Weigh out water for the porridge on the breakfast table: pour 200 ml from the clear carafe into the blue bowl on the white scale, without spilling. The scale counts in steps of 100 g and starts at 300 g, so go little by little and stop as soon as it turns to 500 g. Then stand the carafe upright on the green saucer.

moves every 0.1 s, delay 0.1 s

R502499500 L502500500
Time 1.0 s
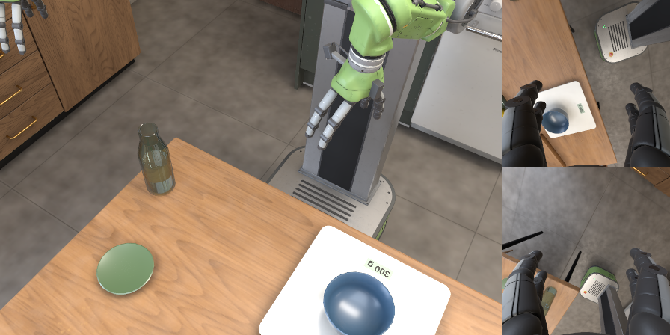C551 R369669494495600496506504600126t518426647i518574647m482574647r482426647e446623508 L548668416493600501581505558126t518574647i518426647m482426647r482574647e603634466

R504499498500500501500 L502500495
R509498494499499503500 L501499487
R517499488498497506500t500503501i500496501m500496501r500504501 L502499481e489503488
R525500480497496509500t500507502i500490503m500490503r500510503 L503500477e489504486
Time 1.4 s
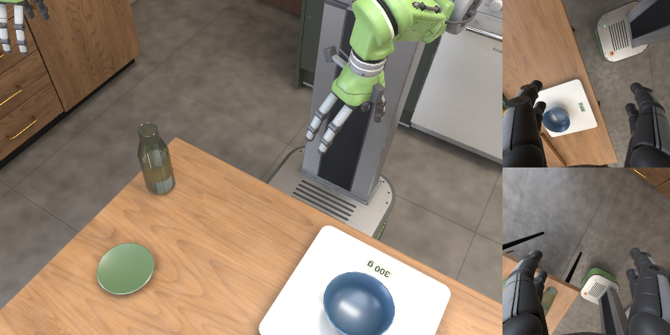C551 R371669492492600495505506600126t518426647i518574647m482574647r482426647e448626508 L547668412493600501581505558126t518574647i518426647m482426647r482574647e601634464

R534500474496495511500t500502501i500498501m500498501r500502501 L504500475e490501485
R540499470495494513500t500506502i500490503m500490503r500510503 L506499473e490498485
R544500470495494514500t500499498i500502498m500502498r500498498 L508499472e491498484
R545501470495494515500t500503500i500495501m500495501r500505501 L509500472e492496484
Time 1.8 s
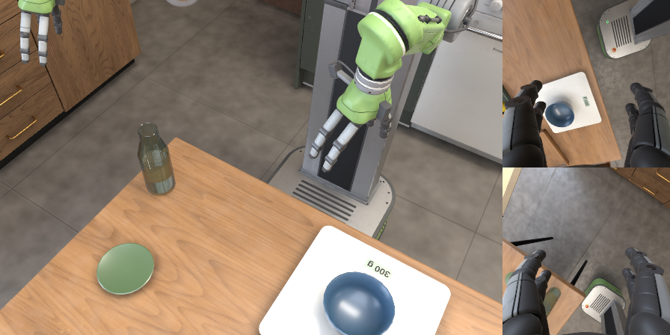C551 R384669480475596488496511599117t518432649i518565649m482565649r482435649e463643506 L549668401493600502581504558126t518574647i518426647m482426647r482574647e597634458

R545501470495493515500t500512502i500481502m500481502r500518502e528522498 L510499472e493497484
R545501471496493515500t500501500i500502499m500502499r500498499e552529502 L513499473
R547501473496494516500t500505500i500495500m500495500r500505500 L515499474
R549502474496494517500t500495497i500510496m500510496r500490496 L518500475
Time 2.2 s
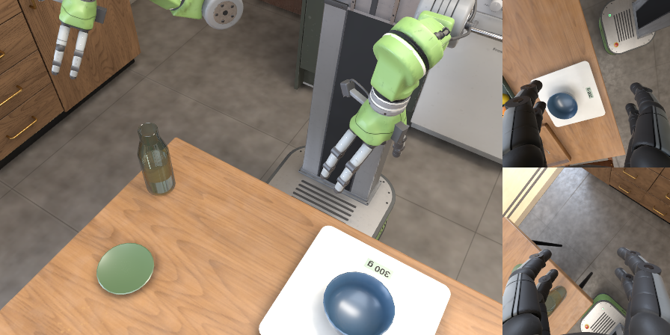C551 R402669468456587479484515598105t518437649i518559650m482559650r482441650e484658505 L553668389493600502581504558126t518574647i518426647m482426647r482574647e594633451

R548501475496494516500t500500499i500502499m500502499r500498499 L521499477
R549501476496495516500t500507500i500492500m500492500r500509500 L524499479
R548502478497495516500t500501499i500502499m500502499r500498499 L525499481
R549502479498495516500t500499499i500505498m500505498r500495498 L526500484
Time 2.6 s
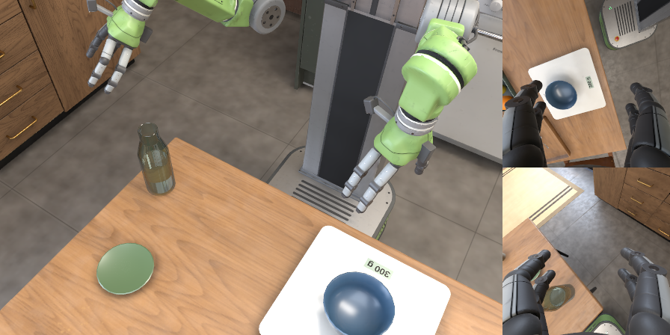C551 R422669457438573471473514595101t518441648i518558649m482558649r482443649e508666512 L562668379493600502581505558126t518574647i518426647m482426647r482574647e594632446

R549502480498495517500t500498499i500504498m500504498r500496498 L527499486
R549502482498496517500i500503499m500503499r500497499 L528499489
R550503483498496516500t500502500i500499500m500499500r500501500 L529499491
R551504484498496516500 L528500493
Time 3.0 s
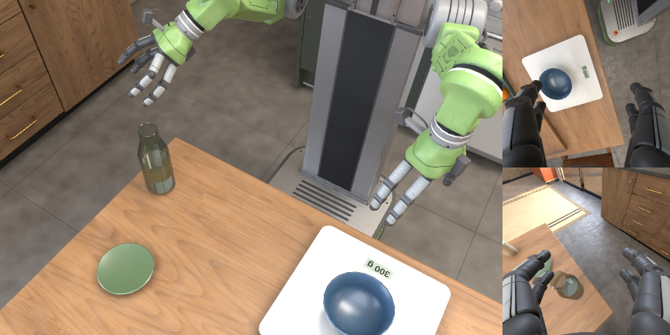C551 R443669448424556466464508593107t518439647i518563647m482563647r482437647e525667527 L574668373493600502581505558126t518574647i518426647m482426647r482574647e596631443

R547503486499496516500t500502500i500498500m500498500r500502500 L526499495
R541502488499497514500t500506501i500491502m500491502r500509502 L525499497
R531502492499498510500t500501500i500498500m500498500r500502500 L523500498
R521501495499499507500t500502501i500494501m500494501r500506501 L521500498
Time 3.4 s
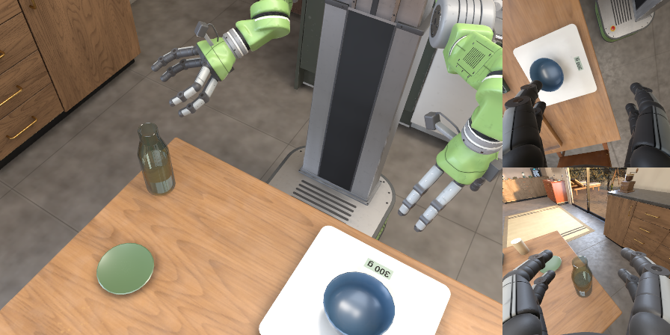C551 R461669442416538462459502591099t518443647i518558648m482558648r482442648e523665540 L585668370493600501581505558126t518574647i518426647m482426647r482574647e599630442

R511501497500499504500t500508501i500486501m500486501r500514501 L515499500
Rt500500499i500498500m500498500r500502500 L507499501
R501500501500500500500t500495499i500506499m500506499r500494499
Rt500493499i500510498m500510498r500490498 L500499501
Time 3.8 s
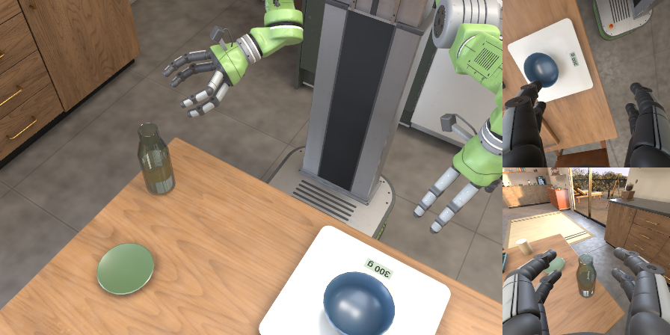C551 R465670440415534461458500591089t518446647i518551648m482551648r482449648e520665540 L590668370493600501581505558126t518574647i518426647m482426647r482574647e600629442

hold
Rr500498499
hold
R500499502 L500498502
hold
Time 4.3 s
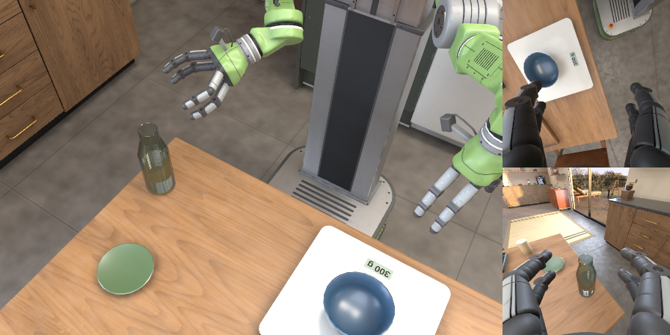C551 R465670441415534461458500591103t518441647i518560647m482560647r482441647e520665540 L590668370493600501581505558126t518574647i518426647m482426647r482574647e600629442

hold
hold
R500501502 L501501502
R500506501e500506501 L501506501e500506500
R501512501e500513500 L500512501e500513500
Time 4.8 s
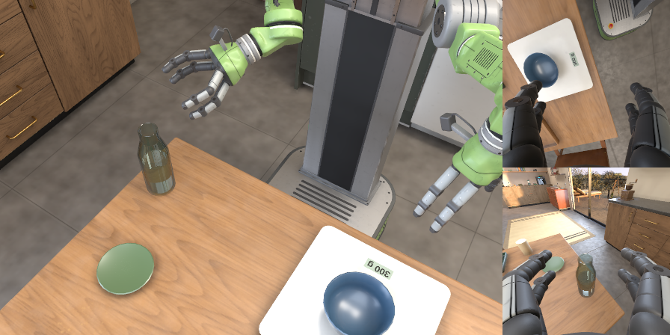C551 R465670441415534461458500591103t518441647i518560647m482560647r482441647e520665541 L590669370493600501581505558126t518574647i518426647m482426647r482574647e600629442

R501518501e500519500 L500518501e500519500
R500523501e500521501 L500522501e500523500
R500526501e500521502 L500526501e500525501
R500523501e500520501 L500523501e500523501
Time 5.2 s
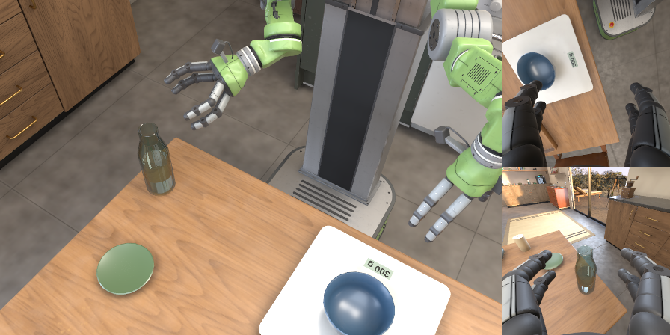C551 R465679441415534461458500591103t518441647i518560647m482560647r482441647e520672541 L590677370493600501581505558126t518574647i518426647m482426647r482574647e600637442

R500520502e500520501 L500520501e500521500
R500520502e500521500 L501519502e500521500
R500520501e500522500 L501520502e500521500
R500521501e500522500 L500521501e500521500
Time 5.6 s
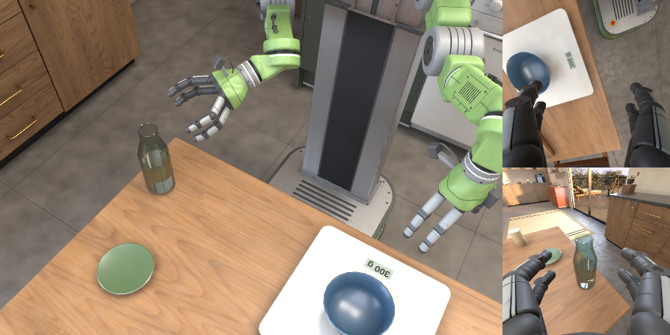C551 R465688441415534461458500591103t518441647i518560647m482560647r482441647e520681541 L590687370493600501581505558126t518574647i518426647m482426647r482574647e600646442

R500520501e500521500 L500521501e500521500
R501519501e500521500 L500519501e500520500
R501520501e500521500 L500520501e500521500
R500520501e500521500 L500520501e500521500
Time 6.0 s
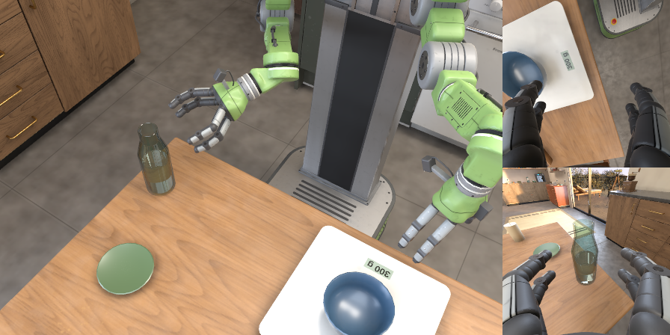C551 R465697441415534461458500591103t518441647i518560647m482560647r482441647e520690541 L590696370493600501581505558126t518574647i518426647m482426647r482574647e600655442

R500520501e500521500 L501519501e500521500
R500520501e500521500 L501519501e500521500
R500519501e500521500 L500519501e500520500
R500518501e500521500 L500518501e500519500
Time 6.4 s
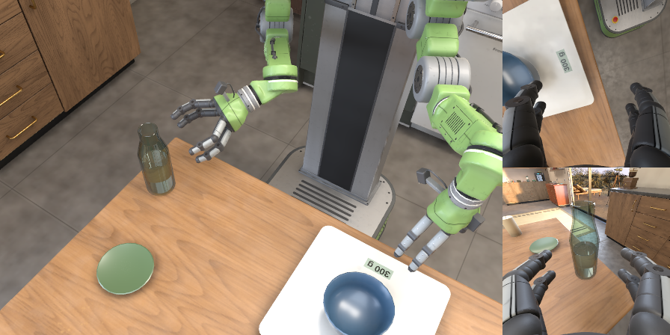C551 R465706441415534461458500591103t518441647i518560647m482560647r482441647e520699541 L590705370493600501581505558126t518574647i518426647m482426647r482574647e600664442

R500515501e500521499 L500515501e500516500
R501510501e500516499 L500509501e500511500
hold
hold
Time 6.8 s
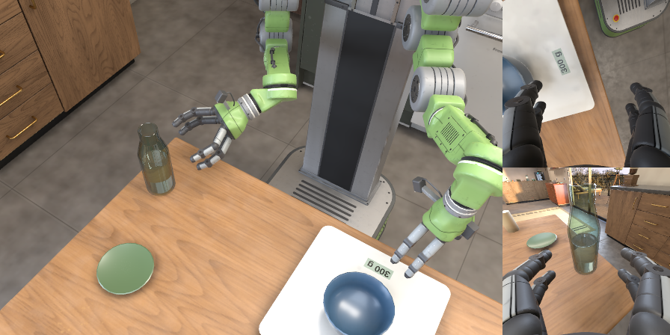C551 R465712441415534461458500591103t518441647i518560647m482560647r482441647e520707541 L590710370493600501581505558126t518574647i518426647m482426647r482574647e600671442

hold
hold
R500500501
R499500501t500501500i500499500m500499500r500501500
R496501499
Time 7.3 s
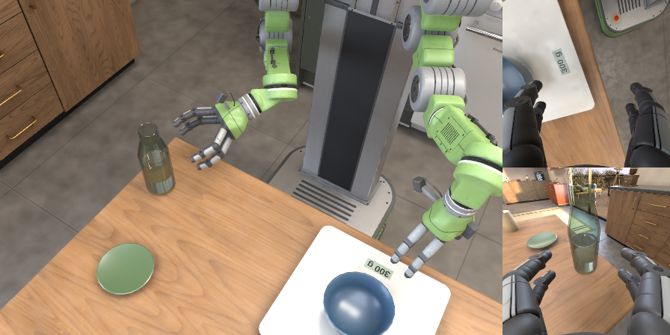C551 R465712441415534461458500591103t518441647i518560647m482560647r482441647e520707541 L590710370493600501581505558126t518574647i518426647m482426647r482574647e600671442

R491503496t500503500i500496500m500496500r500503500
R484505493t500505500i500493501m500493501r500507501
R478508490t500499500i500499500m500499500r500501500
R473510487t500503500i500496500m500496500r500504500
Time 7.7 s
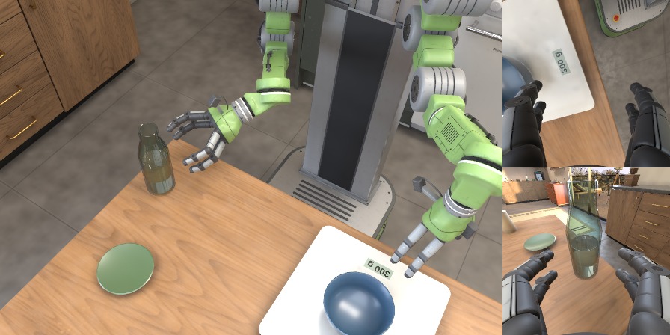C551 R460713438415534461458500591094t518445647i518555647m482555647r482445647e522708538 L590710370493600501581505558126t518574647i518426647m482426647r482574647e600671442

R472510486i500496500m500496500r500504500
R473509487
R478508489t500503500i500495500m500495500r500505500
R485506493t500503500
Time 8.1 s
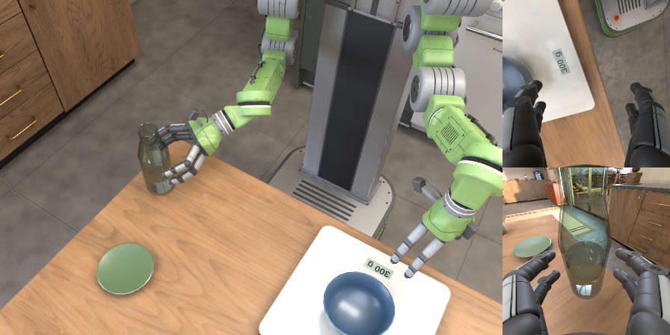C551 R449718432414534461458500591089t518447647i518551647m482551647r482449647e523709531 L590710370493600501581505558126t518574647i518426647m482426647r482574647e600671442

R491503496t500503500
R496501499t500503500
Rt500503500i500494500m500494500r500506500
Rt500499500i500499500m500499500r500501500
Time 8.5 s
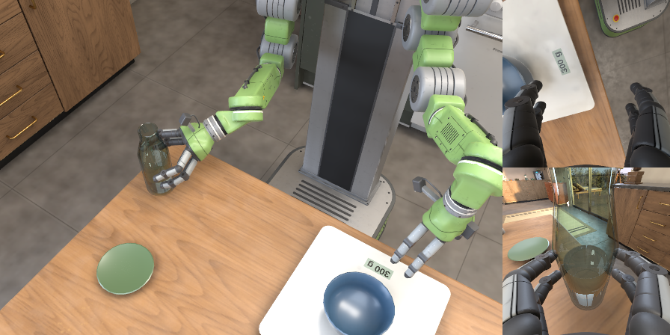C551 R445719430415534461458500591082t518450647i518548647m482548647r482452647e522709527 L590710370493600501581505558126t518574647i518426647m482426647r482574647e600671442

Rt500504500i500497500m500497500r500503500
Ri500495500m500495500r500505500
Rt500505500i500495500m500495500r500505500
Rt500503500i500495500m500495500r500505500
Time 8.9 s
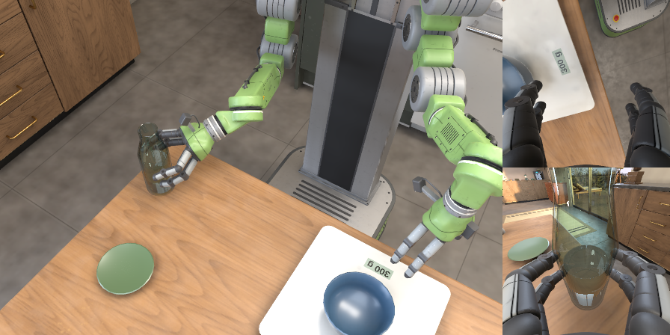C551 R445719430415534461458500591073t518454647i518543647m482543647r482457647e522709528 L590710370493600501581505558126t518574647i518426647m482426647r482574647e600671442

Rt500504500i500495500m500499500r500501500
Rt500504500i500495500m500500499r500500499
Rt500505500i500495500m500500499r500500499
Rt500505500i500501500
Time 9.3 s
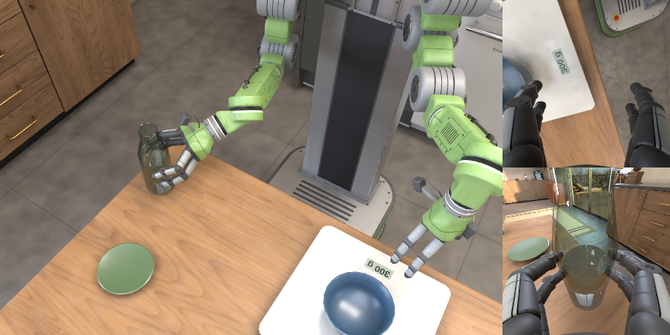C551 R445719431415534461458500591064t518459647i518539647m482543646r482457646e522709528 L590710370493600501581505558126t518574647i518426647m482426647r482574647e600671442

Ri500494499m500494500r500506500
Rt500517497i500474494m500474496r500526496
Rt500529492i500457485m500457488r500542488
Rt500534489i500451480m500451483r500548483
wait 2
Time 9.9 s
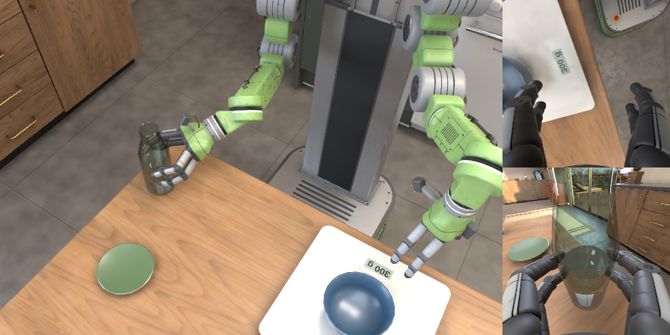C551 R445719430415534461458500591059t519462646i518537646m482540646r482460646e522709527 L590710370493600501581505558126t518574647i518426647m482426647r482574647e600671442

R501496501m500452482
R502490500
R505481497
R509473493
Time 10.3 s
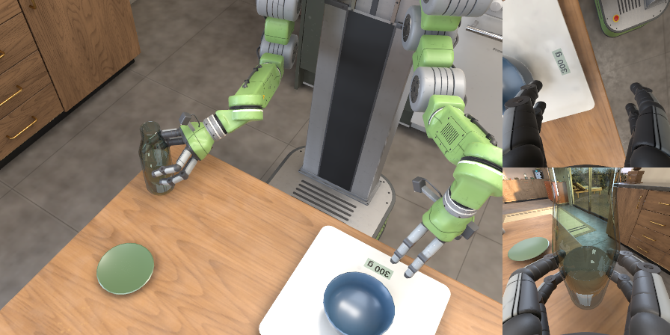C551 R445718430415535461458500591058t518463646i518537646m482540646r482461646e522709527 L590710370493600501581505558126t518574647i518426647m482426647r482574647e600671442

R515468487500498501500
R520469482502497502500
R525475477503495503500
R529483473505492504500
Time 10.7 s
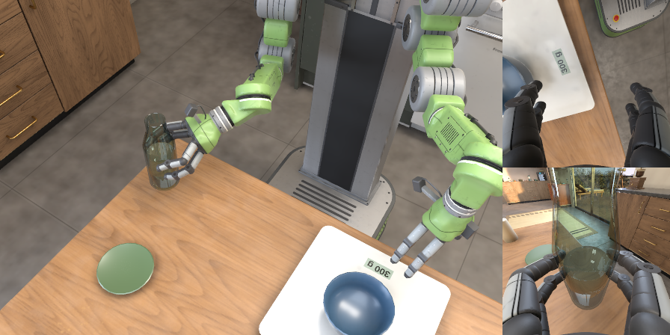C551 R451706425415534459456498590058t518463646i518537646m482540646r482461646e520710522 L590710370493600501581505558126t518574647i518426647m482426647r482574647e600671442

R531491471507489505500
R532496471508487506500
R533499471509486506500
R533499470509485506500
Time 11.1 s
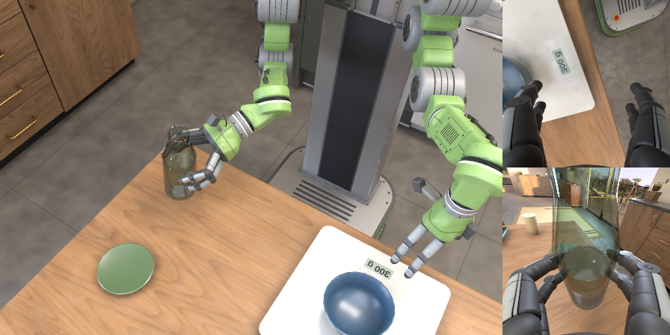C551 R464702412419532451444486582058t518463646i518537646m482540646r482461646e520710515 L590710370493600501581505558126t518574647i518426647m482426647r482574647e600671442

R533500469509485506500
R533500470509485507500
R533500470509485507500
R533500470509485507500
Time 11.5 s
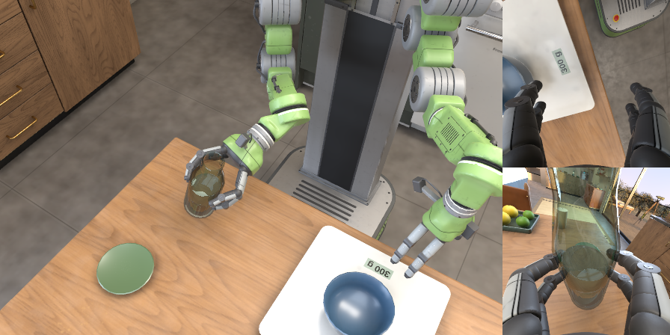C551 R478703398428533439431469566058t518463646i518537646m482540646r482461646e520709509 L590710370493600501581505558126t518574647i518426647m482426647r482574647e600671442

R533500470509485506500
R533499470509485506500
R533499470510485506500
R532499470510485507500
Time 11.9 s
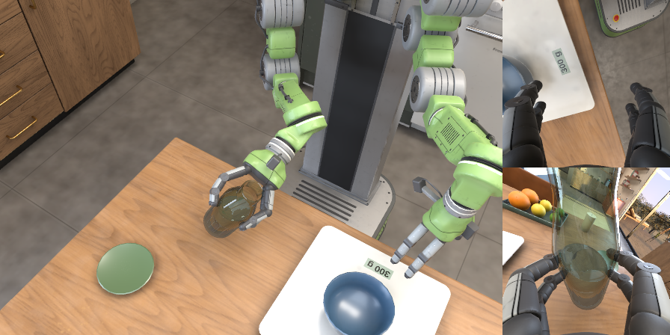C551 R492703385438535430423455545058t518463646i518537646m482540646r482461646e522707501 L590710370493600501581505558126t518574647i518426647m482426647r482574647e600671442

R532499470509485507500
R532499470509485506500
R532499470509486506500 L500499502
R530499472509486506500
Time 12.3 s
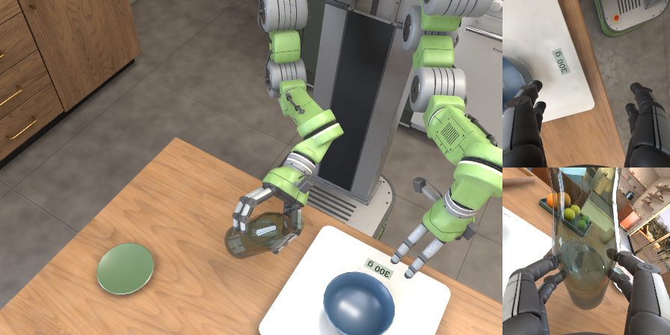C551 R507704371450540423421442521058t518463646i518537646m482540646r482461646e525704491 L590710370493600501581505558126t518574647i518426647m482426647r482574647e600671442

R525499477507488505500
R520498482506490504500
R514498488504493503500
R509498493502496501500
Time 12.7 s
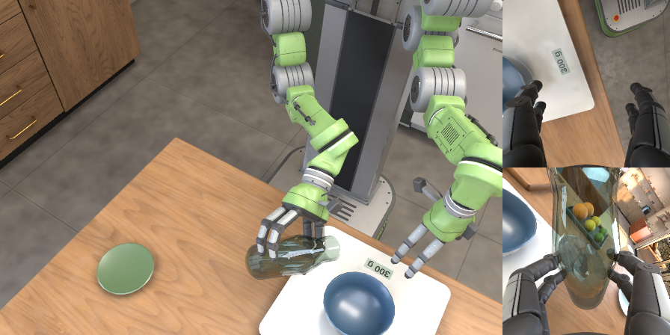C551 R518705360460545420425434500058t518463646i518537646m482540646r482461646e528700482 L590710370493600501581505558126t518574647i518426647m482426647r482574647e600671443

R504499497501498500500
hold
R499498502
hold
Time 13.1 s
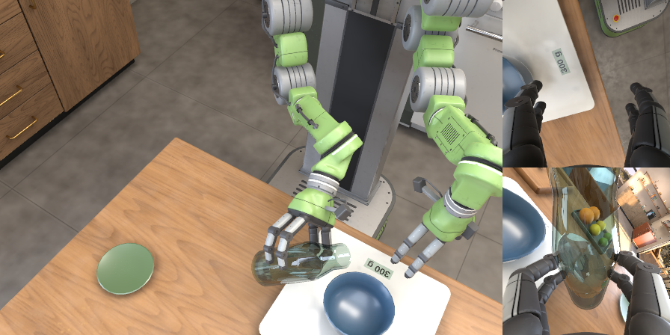C551 R521705357463547420425434496058t518463646i518537646m482540646r482461646e529699480 L590710370493600501581505558126t518574647i518426647m482426647r482574647e600671443

hold
hold
R500497502
hold
hold
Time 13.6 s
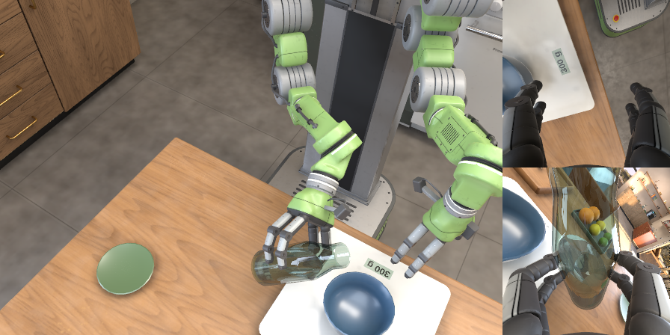C551 R520704357463547420425434496058t518463646i518537646m482540646r482461646e529699480 L590710370493600501581505558126t518574647i518426647m482426647r482574647e600671443

hold
R499499499502498504500
R499501497503496508500
R498503495504493512500
R497505494505492514500
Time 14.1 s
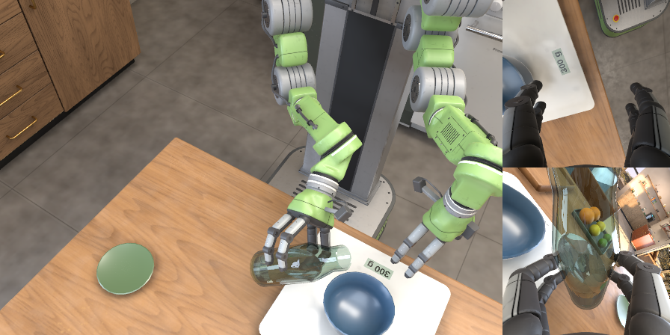C551 R520705356462547420429430492058t518463646i518537646m482540646r482461646e529698479 L590710370493600501581505558126t518574647i518426647m482426647r482574647e600671443

R497506493505492515500
R498507492505492516500
R499507492504492516500
R500505492503492516500
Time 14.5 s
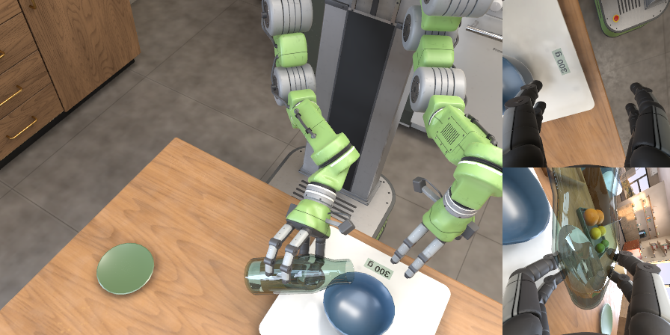C551 R519708353462545419448417479058t519463646i518537646m482540646r482460646e528698477 L590710370493600501581505558126t518574647i518426647m482426647r482574647e600671443

R500502494503493514500
R499497496502495511500
R498495498501496508500t500535489i500451479m500450481r500550481
R498495499501497506500
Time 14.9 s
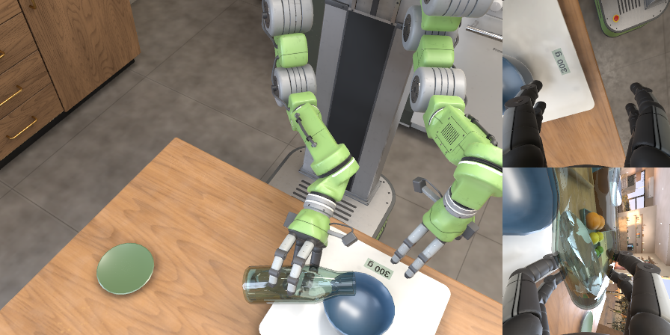C551 R519710349461540417468410471058t519463646i518537646m482540646r482460646e529697476 L590710370493600501581505558126t518574647i518426647m482426647r482574647e600671443

R499496500501498505500
R500496500500499504500
R500497500500499503500
R500497500500499503500
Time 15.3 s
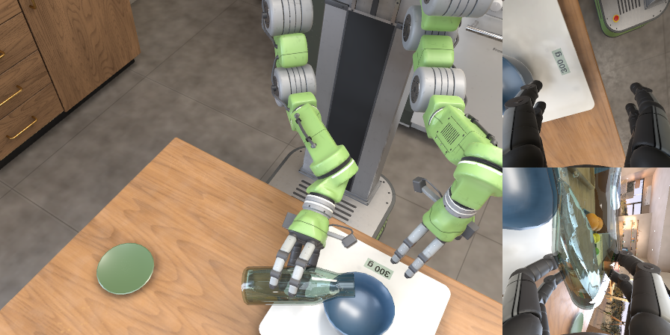C551 R518709348461538416476408469058t519463646i518537646m482540646r482461646e528697476 L590710370493600501581505558126t518574647i518426647m482426647r482574647e600671443

R499497501
R500497501500499502500
R500497501500499502500
R500497501500499502500
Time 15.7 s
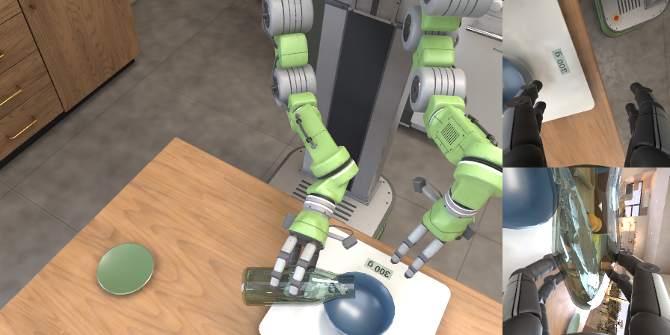C551 R518708348461537416479407468058t519463646i518537646m482540646r482461646e529697476 L590710370493600501581505558126t518574647i518426647m482426647r482574647e600671443

R500496501500499502500
R500497501500499502500
R499497501500500502500
R499497501500500502500
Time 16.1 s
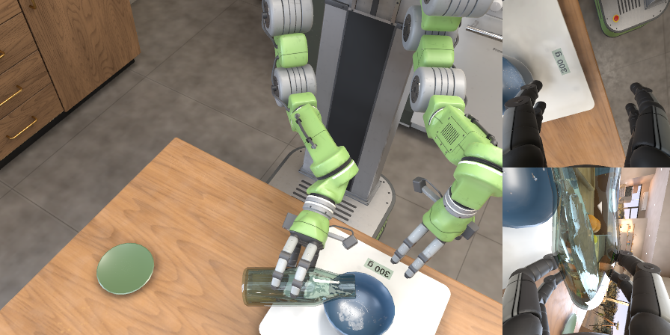C551 R518708347461536415483407468058t519463646i518537646m482540646r482461646e529697476 L590710370493600501581505558126t518574647i518426647m482426647r482574647e600671443

hold
R501497501500499501500
R500497501500499502500
R500497501
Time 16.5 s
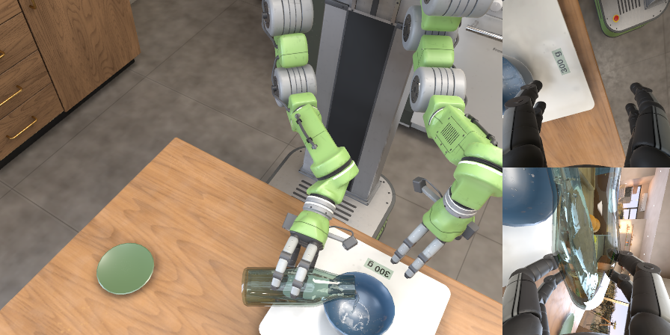C551 R518708347461536415485407468058t519463646i518537646m482540646r482461646e529696475 L590710370493600501581505558126t518574647i518426647m482426647r482574647e600671443

R500498501501500502500
R500497501500499502500
hold
R500497501500500501500
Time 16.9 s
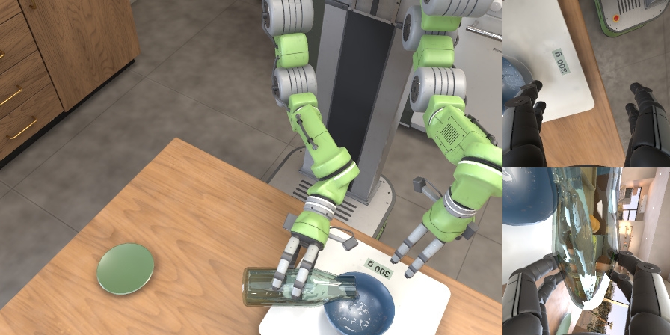C551 R518707347460535415488406467058t519463646i518537646m482540646r482461646e529696475 L590710370493600501581505558126t518574647i518426647m482426647r482574647e600671443

R500497501500500501500
R500497501500499501500
hold
R500497501500500501500
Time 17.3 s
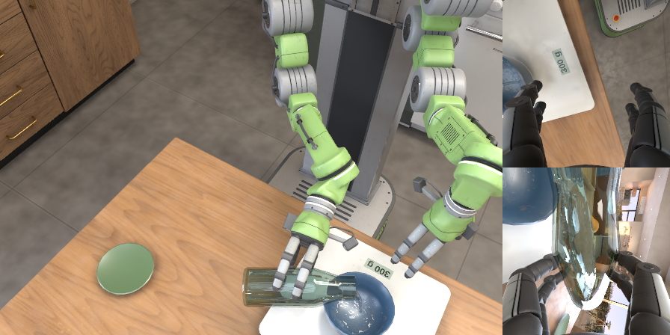C551 R518707346460535415489406467058t519463646i518537646m482540646r482461646e529696475 L590710370493600501581505558126t518574647i518426647m482426647r482574647e600671443

R500498501500500501500
R500497501500500501500
R500497502500500501500
R500497502500499501500
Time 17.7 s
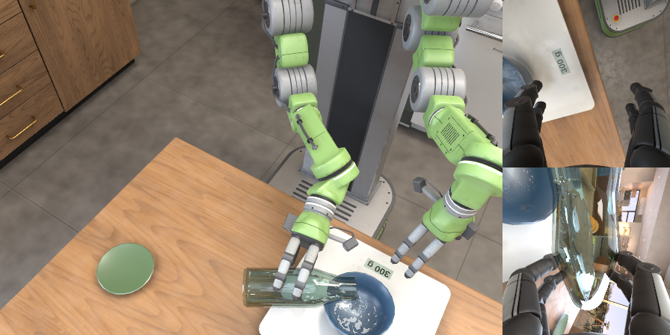C551 R518707346460534415491406466058t519463646i518537646m482540646r482461646e529696475 L590710370493600501581505558126t518574647i518426647m482426647r482574647e600671443

R500498501500499501500
R500498501
hold
hold
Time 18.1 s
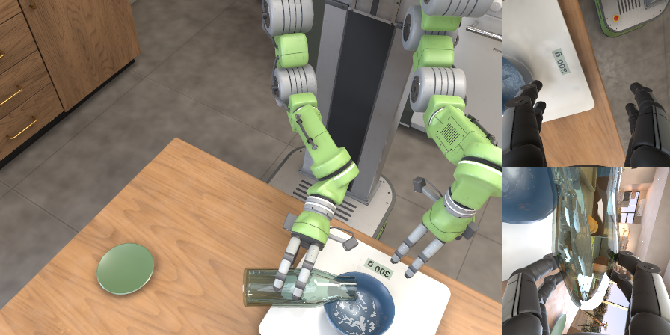C551 R518707346461534415492406466058t519463646i518537646m482540646r482461646e529696475 L590710370493600501581505558126t518574647i518426647m482426647r482574647e600671443

hold
R500497502500500501500
hold
R500498501
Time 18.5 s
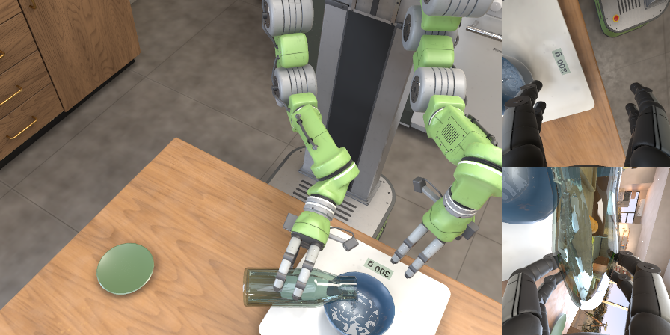C551 R518706346460534415493406466058t519463646i518537646m482540646r482461646e529696475 L590710370493600501581505558126t518574647i518426647m482426647r482574647e600671443

hold
hold
R500498502
hold
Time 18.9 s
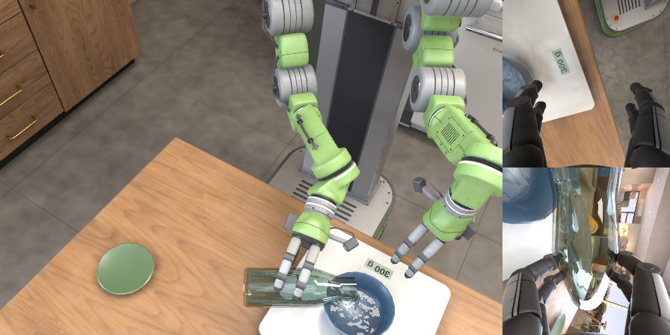C551 R518706346460534415493406466058t519463646i518537646m482540646r482461646e529696475 L590710370493600501581505558126t518574647i518426647m482426647r482574647e600671443

R500497501500500501500
R500497501500499502500
hold
hold
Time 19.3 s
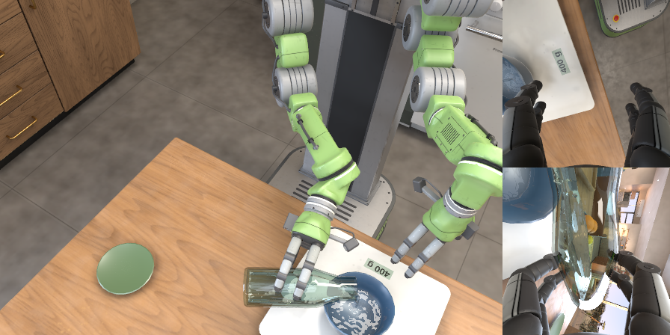C551 R518706346460533415495406466058t519463646i518537646m482540646r482461646e529696475 L590710370493600501581505558126t518574647i518426647m482426647r482574647e600671443

hold
R500498501
R500497501500500501500
R500497501500500502500
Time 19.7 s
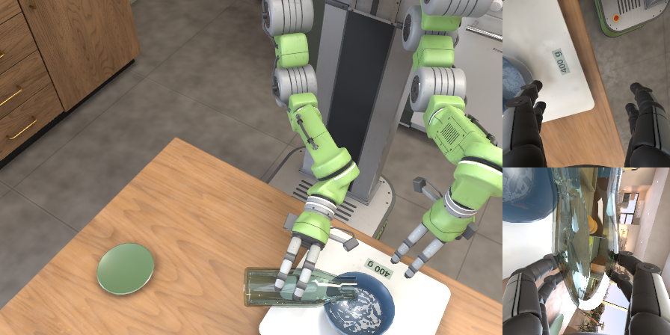C551 R518706346460533414495406466058t519463646i518537646m482540646r482461646e529696475 L590710370493600501581505558126t518574647i518426647m482426647r482574647e600671443

R500497501500499502500
R500498501500499502500
R500498501
hold
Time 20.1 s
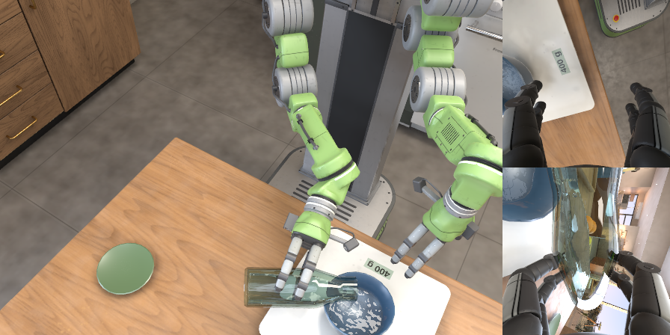C551 R518706345460532414498406466058t519463646i518537646m482540646r482461646e529696475 L590710370493600501581505558126t518574647i518426647m482426647r482574647e600671443

R501497501500500501500
hold
hold
hold
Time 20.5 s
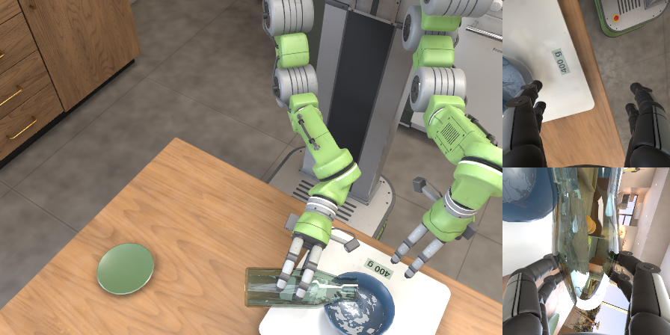C551 R519705345460532414499406465058t519463646i518537646m482540646r482461646e529696474 L590710370493600501581505558126t518574647i518426647m482426647r482574647e600671443

hold
hold
hold
hold
